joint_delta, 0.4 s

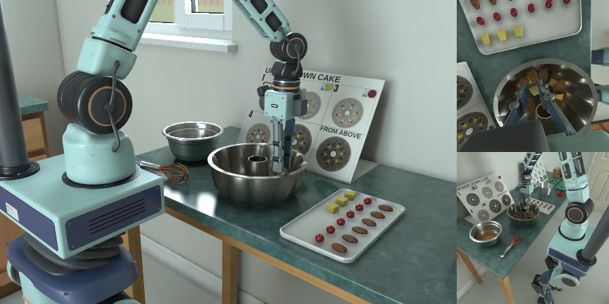R joints 7 24 -16 114 9 43 59, 438 -151 95, 0 0 -100, -100 -5 0, 23. Torso joints 380. Base. Camera -386 -697 473, 71 62 -34, 66 -75 0

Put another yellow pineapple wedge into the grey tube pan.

R515563518513527425478498 B500500500
